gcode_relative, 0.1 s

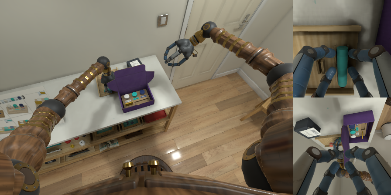R 760 -201 300, -2 69 -72, -72 48 49, 26, tips 0 -23 179, 23 0 179, 0 23 179, -22 0 179. L 760 227 31, 0 0 -100, -50 -86 0, 50, tips 0 34 179, 35 0 179, 0 -36 179, -35 0 179. Base. Camera 107 -6 919, 52 -4 -86, -8 -100 0

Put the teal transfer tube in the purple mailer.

T1 G91 G1 X0.0 Y0.0 Z0.0 A0.0 B0.0 C0.0 S25.8
T2 G91 G1 X0.0 Y0.0 Z0.0 A0.0 B0.0 C0.0 S29.7
T2 M100 (index) -1.3 0.0 0.1
T2 M100 (middle) 0.0 3.0 0.2
T2 M100 (ring) 1.4 0.0 0.2
